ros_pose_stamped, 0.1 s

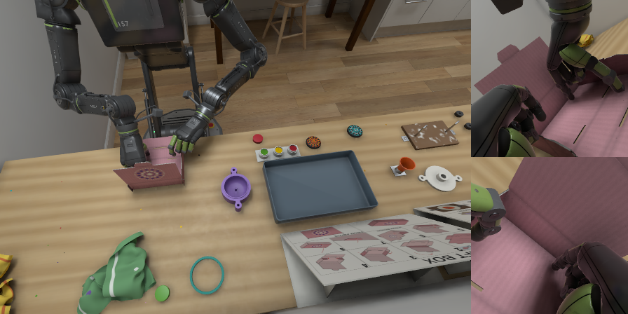R 485 -41 13, 2 0 -100, 100 5 2, 68, tips 16 -12 122, 15 100 125, 6 44 74, -10 40 66, -21 39 60. L 453 79 33, 39 -36 -85, -62 57 -53, 36, tips 15 -12 112, 15 -82 113, 6 -43 74, -10 -40 66, -21 -39 60. Base. Camera 920 207 749, -51 7 -86, 14 99 0
right_pose: {position: {x: 0.4850, y: -0.0414, z: 0.0131}, orientation: {x: 0.688, y: 0.725, z: 0.007, w: 0.004}}
right_gripper: {position: 0.0683}
right_thumb: {thumb_x: 0.0164, thumb_y: -0.0116, thumb_z: 0.1222}
right_index: {index_x: 0.0153, index_y: 0.0997, index_z: 0.1251}
right_middle: {middle_x: 0.0060, middle_y: 0.0436, middle_z: 0.0740}
right_ring: {ring_x: -0.0096, ring_y: 0.0399, ring_z: 0.0657}
right_little: {little_x: -0.0209, little_y: 0.0394, little_z: 0.0595}
left_pose: {position: {x: 0.4528, y: 0.0785, z: 0.0327}, orientation: {x: -0.387, y: 0.879, z: -0.255, w: 0.112}}
left_gripper: {position: 0.0358}
left_thumb: {thumb_x: 0.0147, thumb_y: -0.0117, thumb_z: 0.1119}
left_index: {index_x: 0.0150, index_y: -0.0815, index_z: 0.1127}
left_middle: {middle_x: 0.0061, middle_y: -0.0434, middle_z: 0.0741}
left_ring: {ring_x: -0.0096, ring_y: -0.0402, ring_z: 0.0657}
left_little: {little_x: -0.0215, little_y: -0.0391, little_z: 0.0597}
base: {forward: 0.0000, left: 0.0000, turn_left: 0.000}

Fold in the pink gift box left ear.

right_pose: {position: {x: 0.4829, y: -0.0416, z: 0.0061}, orientation: {x: 0.688, y: 0.726, z: 0.002, w: 0.003}}
right_gripper: {position: 0.0531}
right_thumb: {thumb_x: 0.0189, thumb_y: -0.0081, thumb_z: 0.1231}
right_index: {index_x: 0.0164, index_y: 0.0914, index_z: 0.1268}
right_middle: {middle_x: 0.0060, middle_y: 0.0437, middle_z: 0.0747}
right_ring: {ring_x: -0.0097, ring_y: 0.0400, ring_z: 0.0657}
right_little: {little_x: -0.0207, little_y: 0.0395, little_z: 0.0596}
left_pose: {position: {x: 0.4448, y: 0.0787, z: 0.0292}, orientation: {x: -0.449, y: 0.845, z: -0.257, w: 0.137}}
left_gripper: {position: 0.0357}
left_thumb: {thumb_x: 0.0148, thumb_y: -0.0117, thumb_z: 0.1119}
left_middle: {middle_x: 0.0061, middle_y: -0.0434, middle_z: 0.0742}
left_ring: {ring_x: -0.0096, ring_y: -0.0402, ring_z: 0.0658}
left_little: {little_x: -0.0214, little_y: -0.0391, little_z: 0.0598}
